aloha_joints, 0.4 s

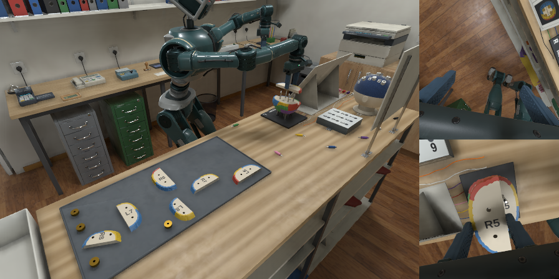R joints 93 -1 -83 50 -92 97 84, 562 11 188, -1 -1 -100, -55 -83 1, 56. L joints 123 72 -98 114 -71 106 -125, 368 331 284, 0 0 -100, 19 -98 0, 110. Torso joints 367. Base. Camera 531 -1229 642, -26 79 -56, 95 31 -2
[2.138, 1.252, -1.718, 1.992, -1.246, 1.853, -2.179, 1.00, 1.622, -0.012, -1.454, 0.872, -1.606, 1.701, 1.470, 0.51, 0.367, 0.000, 0.000, 0.000]

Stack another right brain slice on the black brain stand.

[2.138, 1.253, -1.718, 1.991, -1.245, 1.852, -2.180, 1.00, 1.625, -0.089, -1.462, 0.753, -1.616, 1.683, 1.432, 0.42, 0.367, 0.000, 0.000, 0.000]
